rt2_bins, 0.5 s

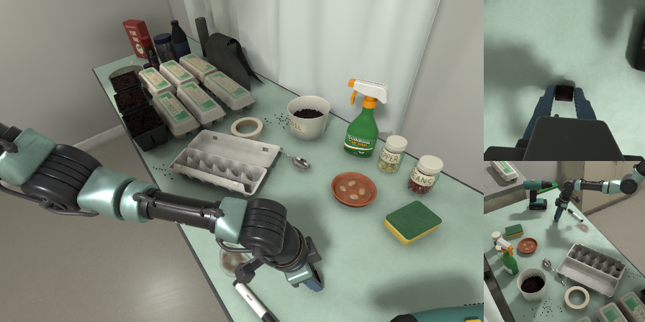R 567 58 25, 31 14 -94, 39 -92 0, 29. Camera 542 -153 560, -24 68 -70, 97 20 -14

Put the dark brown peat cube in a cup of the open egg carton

0 128 128 128 128 128 128 196
